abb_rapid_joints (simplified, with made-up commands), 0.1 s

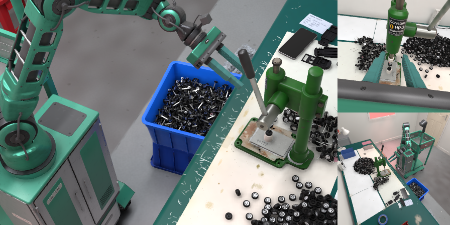R joints -50 25 13 106 59 5 35, 828 343 1013, 87 -8 -48, -10 -100 0, 43. Camera 1203 -606 2126, -36 52 -78, 88 48 -9
MoveAbsJ [-50.5,25.3,12.8,106.0,59.1,4.5,35.5], v10, fine, tool0;
g_MoveTo 43.5;

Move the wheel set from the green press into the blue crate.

MoveAbsJ [-50.4,30.3,12.1,107.8,59.4,-1.1,40.6], v400, fine, tool0;
g_MoveTo 47.5;
